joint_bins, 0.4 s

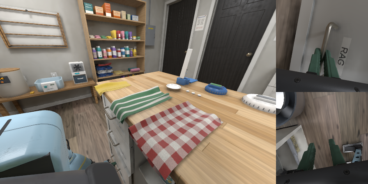R joints 49 109 -67 136 52 -38 -37, 240 -458 498, -1 -1 -100, -100 0 1, 31. L joints 35 56 -62 70 -68 -41 54, 352 539 253, 75 26 -60, 62 0 78, 10. Torso joints 151. Base. Head 55 25. Camera 251 75 1070, 52 74 -42, 82 -57 0

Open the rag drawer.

128 128 128 128 128 128 128 73 111 131 127 133 119 113 139 0 128 128 128 128 128 128
